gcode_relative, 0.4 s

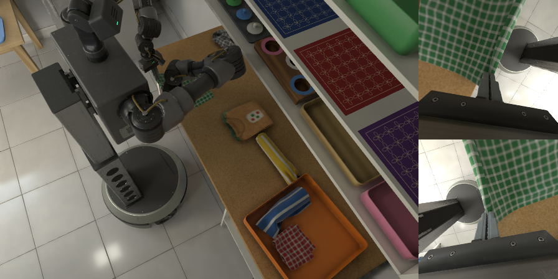R 277 -30 908, 5 18 -98, 99 -15 3, 2. L 300 175 908, 4 -18 -98, -100 -9 -3, 2. Base. Camera -63 -752 2175, 27 35 -90, 82 -57 2

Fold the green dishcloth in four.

T1 G91 G1 X26.2 Y-0.2 Z26.0 A3.0 B-1.0 C-6.1 S0.0
T2 G91 G1 X24.2 Y-1.0 Z25.3 A-2.3 B-1.2 C7.8 S0.0
